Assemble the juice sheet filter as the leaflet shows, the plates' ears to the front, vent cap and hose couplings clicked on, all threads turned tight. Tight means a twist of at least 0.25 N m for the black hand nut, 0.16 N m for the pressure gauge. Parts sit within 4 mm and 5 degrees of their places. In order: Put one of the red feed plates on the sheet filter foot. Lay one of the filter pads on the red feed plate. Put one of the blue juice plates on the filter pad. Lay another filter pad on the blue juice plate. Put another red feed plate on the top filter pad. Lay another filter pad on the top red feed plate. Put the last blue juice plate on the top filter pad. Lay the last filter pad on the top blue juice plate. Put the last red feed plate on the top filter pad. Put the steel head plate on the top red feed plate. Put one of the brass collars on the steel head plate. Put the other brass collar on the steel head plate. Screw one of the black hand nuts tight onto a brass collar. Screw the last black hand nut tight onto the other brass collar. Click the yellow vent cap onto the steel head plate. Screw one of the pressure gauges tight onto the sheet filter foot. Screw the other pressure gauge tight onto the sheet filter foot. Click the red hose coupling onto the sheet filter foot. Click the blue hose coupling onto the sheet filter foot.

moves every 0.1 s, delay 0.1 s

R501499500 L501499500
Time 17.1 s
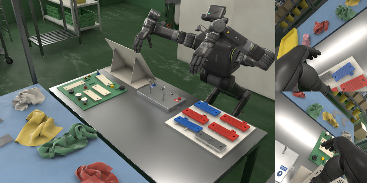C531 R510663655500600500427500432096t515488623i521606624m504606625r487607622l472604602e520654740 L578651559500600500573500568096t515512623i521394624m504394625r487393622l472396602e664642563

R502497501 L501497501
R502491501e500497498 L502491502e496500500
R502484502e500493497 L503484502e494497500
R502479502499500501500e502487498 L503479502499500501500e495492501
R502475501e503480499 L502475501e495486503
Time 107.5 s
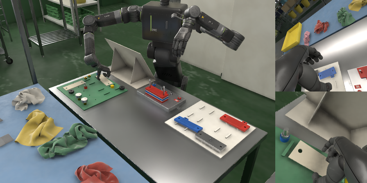C531 R434735682495600506580501560040t515509617i515585618m506543574r490540566l478540559e413641721 L557643593500600500557500582068t515495624i521412626m504411626r487412622l474413610e639635613

R500503501
hold
hold
Rt500501497i500498497
Rt500505500i500494500r500500499
Rt500511499i500489499m500500497r500500497l501500498
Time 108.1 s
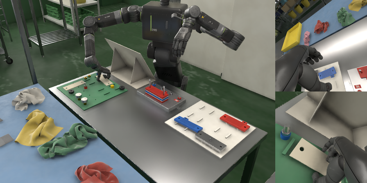C531 R433736682494600506580501560038t515510615i515583616m507543574r490540566l478539559e413642721 L557643593500600500557500582068t515495624i521412626m504411626r487412622l474413610e639635613

Rt500500499i500501499m500500501r500500501l501500500
Rt500499500i500501500m500500501r500500501
Rt501506499i501494499m500501500r500501500l500500499
Rt501514498i502486497m500500497r500500497l500500497
Rt501516497i502484496r500500497
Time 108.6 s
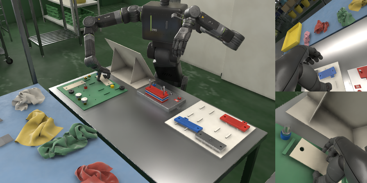C531 R433736682494600506580501560033t516514615i516580616m507544572r490540564l479540557e413642721 L557643593500600500557500582068t515495624i521412626m504411626r487412622l474413610e639635613

Rm500500497r500500497l501500498
Rt501515497m500500497r500500497l501501498
Rm500500497l500501498
Rm500500497r500500497l500500498
Rm500500497l500500498
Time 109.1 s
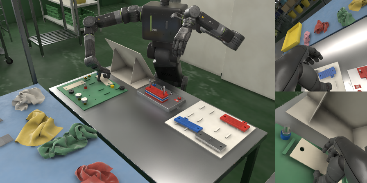C531 R433736682494600505580501560032t515514614i516579616m507543568r490540560l479540554e413642721 L557643593500600500557500582068t515495624i521412626m504411626r487412622l474413610e639635613

R501498500t502514498m500500497r500501497l500501498
R501495500
R500490500499500499500m500501498l500501498
R500485501498500498500m500501498r500501499
R500478501496500497500
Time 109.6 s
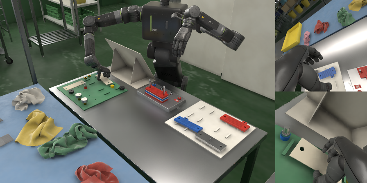C531 R434733682496600504580501560033t515514615i516579616m507544564r490541557l478542551e413640723 L557643593500600500557500582068t515495624i521412626m504411626r487412622l474413610e639635613

R500472501496500496500e497485516
R500472501497500497500m500501499r499501499
R500477501
R500486501500500499500
R501494500
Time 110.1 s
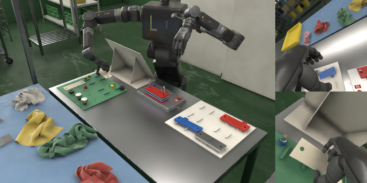C531 R433721682500600500580500561033t515514615i516579616m507545562r490542556l478542551e412635730 L557643593500600500557500582068t515495624i521412626m504411626r487412622l474413610e639635613

hold
hold
hold
R509488493t501512498i501488497r500501500 L503512491t500502500i500498500m500499500r500498500l499495498
R520477484t501510499i500490498 L506526481
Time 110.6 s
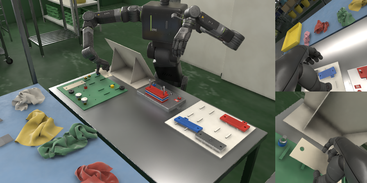C531 R435719681500600500580500560033t515514615i516579616m507545562r490542556l478542551e412634729 L557645591500600500557500582069t515495624i521412626m504411626r487411622l474413610e639636614

R531474474500499500500t501509499i500491498 L509537474499501501500t500501500
R538478470t501508499i501492498e501496472 L510540471497503503500
R542480466500499500500i501493499 L510543469497503503500
R543482466500499500500t500507499 L510543469496503503500
R543483466500499499500i501493499 L509544469496503503500
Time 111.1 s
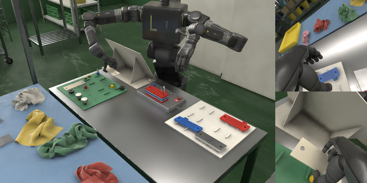C531 R456708664500600500579500562034t516514615i515580616m507545562r490543556l478542551e413633714 L562668575496600496561506579071t515496624i521410626m504411626r487410622l473412609e648642622

R542482466e510498459 L509544470496503503500
R541480467499499499500e512495459 L509544471497503503500
R541477468e514493460 L509544471497503504500
R539473471500499499500i501493498e516493462 L508543471496503504500
R538469472500499499500e517490464 L508544472496503503500
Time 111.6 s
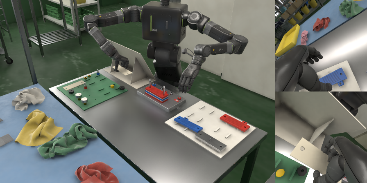C531 R475698648501600500578499563034t516514615i515580616m507545562r490543556l478542551e420631693 L565689560491599492564512576071t515496624i521410626m504411626r487410622l473412609e651648627

R539472473e519491465 L507545473497503503500
R542478474499499500500e524493462 L507545475497503503500
R546487473e528496461 L506542478497502503500
R547496472499499499500e532501461 L505539482498501502500
R548502473e536506462 L503531488
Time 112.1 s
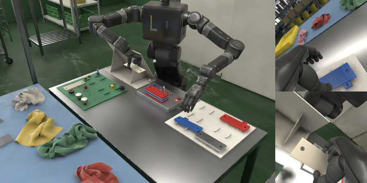C531 R497689634501600500576499565034t516514615i516580615m507545562r490543556l478542551e433628673 L569712548486598489567518572071t515496624i521410626m504411626r487410622l473412609e645657626

R548506473499499499500e539506464 L501523493
R547510473 L500513498
R545513474 L499505501499500500500
R541516477 L500498501
R535520481e539513481
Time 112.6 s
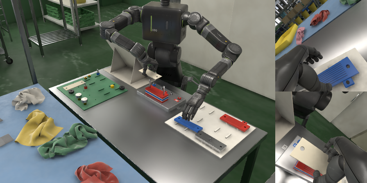C531 R522695619502600500576499565034t516514615i516580615m507545562r490543556l478542551e455634657 L570719545486598488567519572071t515496624i521410626m504411626r487410622l473412609e643660626

R523522487e529511488
R513521493
R505514498
hold
hold
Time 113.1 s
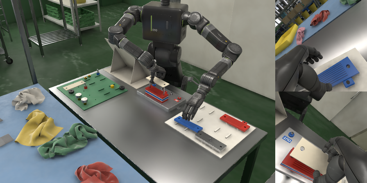C531 R529703615502600499576499565034t516514615i516580615m507545562r490543556l478542551e463638654 L569719545486598488567519572071t515496624i521410626m504411626r487410622l473412609e643660626

hold
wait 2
L499498501
R498499502
L498498502
hold
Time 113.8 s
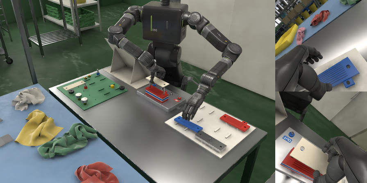C531 R528703615502600499576499565034t516514615i516580615m507545562r490543556l478542551e463638654 L569718545486598488567519572071t515496624i521410626m504411626r487410622l473412609e643660626

R499499502
hold
hold
R500500502500500501500
R499502502498500502500
R499504502498499502500
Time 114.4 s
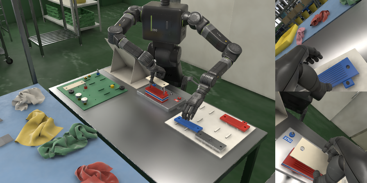C531 R528704616500600498576501565034t516514615i516580615m507545562r490543556l478542551e463638654 L569718545486598488567519572071t515496624i521410626m504411626r487410622l473412609e643660626

R499504502
R500505502
R500505501
R500504501
hold
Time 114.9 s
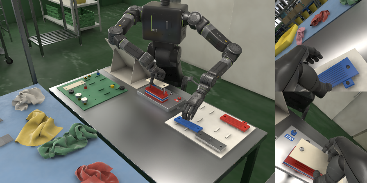C531 R528706616500600498575502566034t516514615i516580615m507545562r490543556l478542551e463640654 L569718545486598488567519572071t515496624i521410626m504411626r487410622l473412609e643660626

hold
hold
R499499502500500501500
R499499501
R500499501501501501500
R500499501501501501500
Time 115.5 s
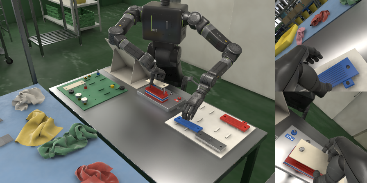C531 R528707615498600498576502565034t516514615i516580615m507545562r490543556l478542551e464640654 L569718545486598488567519572071t515496624i521410626m504411626r487410622l473412609e643660626

R500499501501500501500
R499499501501500501500
R499499501501501501500
R499499501501501502500
R500499501501500502500e506504499
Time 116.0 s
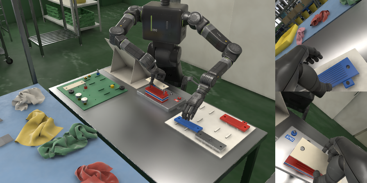C531 R528707615496600500576503565034t516514615i516580615m507545562r490543556l478542551e465639653 L569718545486598488567519572071t515496624i521410626m504411626r487410622l473412609e643660626

R500499502502498501500e507507499
R501500502e507509499
R500500502501499501500e506507499
R500499501501500502500e506505499
R499499501e505506499
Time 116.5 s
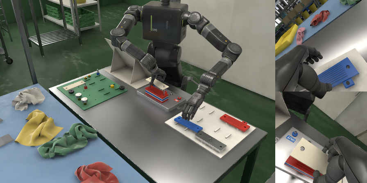C531 R528707616493600503575503566034t516514615i516580615m507545562r490543556l478542551e468643653 L569719545486598488567519572071t515496624i521410626m504411626r487410622l473412609e643660626

R499499501501501501500e504507500
R499499501501501501500e505506499
R500500501501500501500e505504500
hold
hold
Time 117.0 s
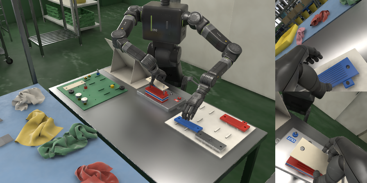C531 R528707616492600505575503566034t516514615i516580615m507545562r490543556l478542551e469645653 L569718545486598488567519572071t515496624i521410626m504411626r487410622l473412609e643660626

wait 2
R499499502499501499500
hold
R499499502499500499500
R499499501498499499500
R499499501498499499500
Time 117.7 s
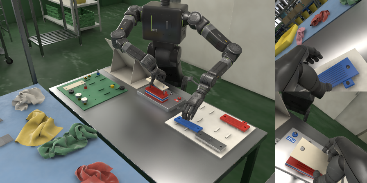C531 R528707616493600504576503565034t515514615i516580615m507545562r490543556l478542551e468645654 L569718545486598488567519572071t515496624i521410626m504411626r487410622l473412609e643660626

R499499501498499498500
R499499501
R499500502499500499500
R501499503499502499500
R501499503499503498500
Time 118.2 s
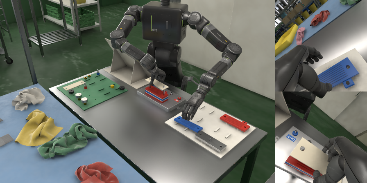C531 R528708616496600501576503565034t515514615i516580615m507545562r490543556l478542551e466646654 L569718545486598488567519572071t515496624i521410626m504411626r487410622l473412609e643660626

R500499502498502498500
Rt500507498i501494499
R499499501498499499500
hold
R499499501499499499500
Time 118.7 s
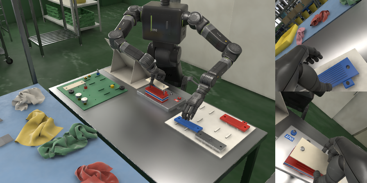C531 R528708616498600498576503565034t515514614i516580615m507545562r490543556l478542551e464646655 L569718545486598488567519572071t515496624i521410626m504411626r487410622l473412609e643660626

R499499502499500499500
hold
hold
hold
R499510501499500499500
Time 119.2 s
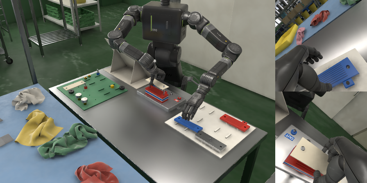C531 R528708616499600498576502565034t515514613i516580615m507545562r490543556l478542551e463647656 L569718545486598488567519572071t515496624i521410626m504411626r487410622l473412609e643660626

R499521501499499498500
R499528502499499497500
R499527502499500497500
R499522502
R499515502
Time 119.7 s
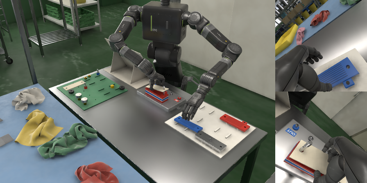C531 R528719616503600496576500565034t515514613i516580615m507545562r490543556l478542551e465654658 L569718545486598488567519572071t515496624i521410626m504411626r487410622l473412609e643660626

R500507502
hold
hold
Rt501505499i500495499 L500509501
Rt500502500i500498500 L499520501
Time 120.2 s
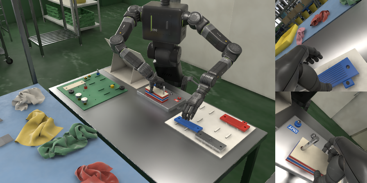C531 R528722616503600496576500565034t515514613i516580615m507545562r490543556l478542551e465655658 L569719545486598487567519572071t515496624i521410626m504411626r487410622l473412609e643660626

Rt500500501i500501501 L499526502
Rt500499503i500501503 L499524502
Rt500498504i500502504 L500520502
R499497501t500499503e500495498 L499514501t500497500i500501500m500503500r500502500l499500500
R499482501t500500502 L500507501t500492500i500507500m500508500r500508500l499505500
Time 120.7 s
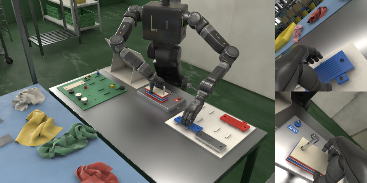C531 R528722616503600496576500565038t515511617i516582619m507545562r490543556l478542551e465655658 L569731545486598488567519572071t515496624i521410626m504411626r487410622l473412609e639665626

R499464501 Lt500488500i500511500m500512500r500512500l499509500
R500450501500503500500t500499501i500501500m500499504r500498503l500499503 Lt500488500i500510500m500512500r500512500
R499444501500507500500t500497500i500502500m500498507r500497504e484472498 Lt500489500i500511500m500513500r500512500
R496444502500511500500m500499508r500498507l500498506e480470501 Lt500500499i500500499m500501500r501501500l500502499
R489450505501514500500t500499499i499501500m500500508r500499507l501498507 Lt501482498i500506499m500503498r501502499
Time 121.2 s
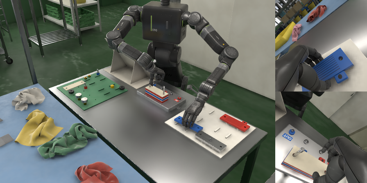C531 R528701616502600495580501560039t515510618i516584619m507544568r490541560l478540554e457643657 L569732545486598488567519572052t516489625i521422626m504423627r487423622l472422610e639666626

R472469511501516500500t500499499i499501499r500500503l500500503 Lt502464492i499514497m500506497r501504499
R455490517501517500500r500500502l501500502 Lt503455486i499521496m500512496
R445502520501517500500r500500501e451500538 Li499522495r500506499
R443505520501517500500e454499542 Lt502456485i500525494m500516496l500503500
R445506519500516500500r500500501l500500501e460499543
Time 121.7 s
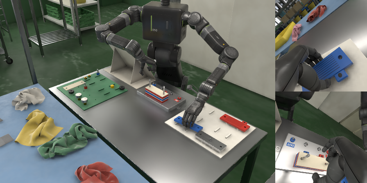C531 R509691622501600496594501535041t515508617i515585618m507544574r490540565l479539559e435639673 L569732545486598488567519572050t517485624i520421625m504421625r487422622l473424609e639666626

R445507520500516500500e464500545 L500497501m501516496
R446507520501516500500e468500547 L499491501503500497500
R445507520501516500500e472499548 L498483500505500494500
R445506519501516500500e477497546 L498475499508500491500
R445507519501516500500 L498473499509500489500
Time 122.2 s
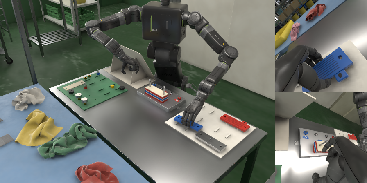C531 R481695632500600497600500506041t515508617i515585618m507544574r490540566l479539560e419639698 L569728545491599493568511573049t517486625i521421625m504421625r487422622l473427609e638663623

R446508519501516500500 L498473500506500492500
R445508520500517500500 L499477501t500456485
R445507520500517500500 L501485501
R445507520501516500500 L501493501
R447508519501516500500e496495533
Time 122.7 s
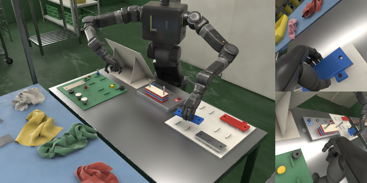C531 R452699641500600498597500476041t515508617i515585618m507544574r490540566l479539560e413638720 L569718545500600500568500573049t516486625i521421625m504421626r487422622l473427609e637659620

R446509519501516500500e497492530
R446509518500516500500
R446509519500516501500
R446510520501517501500
R446510519501517500500
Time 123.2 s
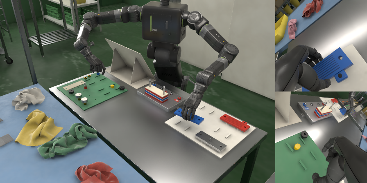C531 R424705651499600499586500450041t515508617i515585618m507544574r490540566l479539560e412636734 L569718545500600500568500573049t516486625i521421625m504421626r487422622l473427609e637659620

R446511519500516500500
R447512519500516500500
R447514518500515500500
R449515518500512500500e500504495
R453518517
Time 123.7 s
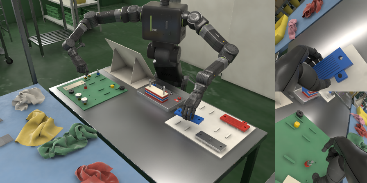C531 R396712660501600500569499428041t515508617i515585618m507544574r490540566l479539560e413638737 L569718546500600500568500573049t516486625i521421625m504421626r487422622l473427609e637659620

R458519514500502501500
R472521510
R482519507
R492511504
hold
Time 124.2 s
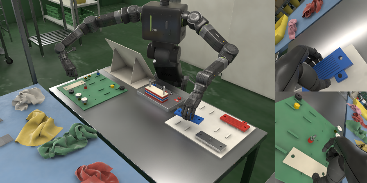C531 R380722665501600500566499425041t515508617i515585618m507544574r490540566l479539560e414644728 L569718545500600500568500573049t516486625i521421625m504421626r487422622l473427609e637659620

hold
hold
R501499500
hold
hold
R502499499 L501499500
